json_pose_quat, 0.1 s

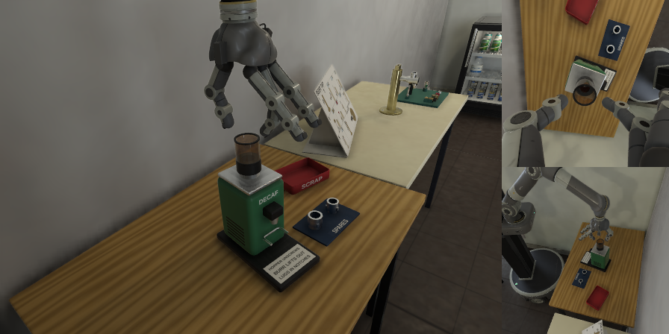R 665 -226 304, 0 1 -100, -99 17 0, 61, tips 0 -44 176, 30 124 158, 0 41 178, -30 124 158. Camera 420 292 544, 36 -78 -51, -92 -39 -6
{"arm": {"position": [0.665, -0.226, 0.304], "rotation": [0.002, -0.645, 0.764, 0.002], "gripper": 0.061, "thumb": [0.000, -0.044, 0.176], "index": [0.030, 0.124, 0.158], "middle": [0.000, 0.041, 0.178], "ring": [-0.030, 0.124, 0.158]}}

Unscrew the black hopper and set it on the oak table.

{"arm": {"position": [0.665, -0.226, 0.292], "rotation": [0.002, -0.586, 0.810, 0.002], "gripper": 0.062, "index": [0.030, 0.125, 0.157], "middle": [0.000, 0.042, 0.178], "ring": [-0.030, 0.125, 0.157]}}
